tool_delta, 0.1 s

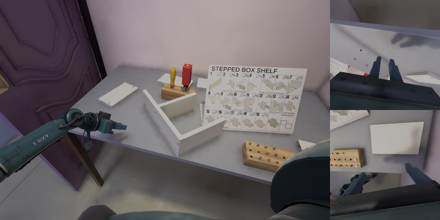R 628 426 253, -11 98 14, 99 12 -9, 110. L -190 502 452, 55 69 47, -78 23 58, 23. Base. Head -22 42. Camera 579, 0 67 74, 100 0 0

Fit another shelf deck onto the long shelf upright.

R546528497497513475500 B500500500
